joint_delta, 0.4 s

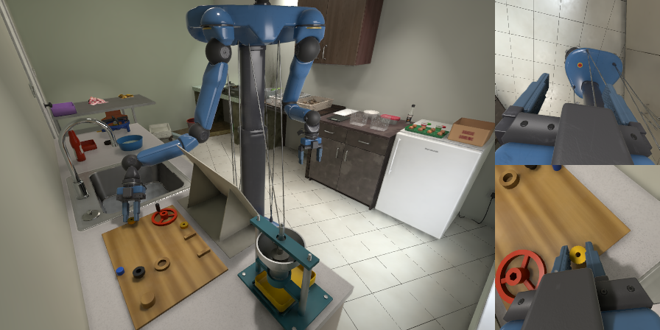R joints 70 16 70 41 -68 -71, 386 -657 38, 68 -9 -73, -14 -99 0, 28. L joints -4 -38 136 0 -92 4, 226 205 77, 10 0 -99, 0 -100 0, 94. Torso joints 845. Base. Camera 1199 -422 634, -85 25 -46, 29 96 -2

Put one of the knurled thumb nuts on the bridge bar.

R485451694469395607494 L501500500500500499500 B500500500
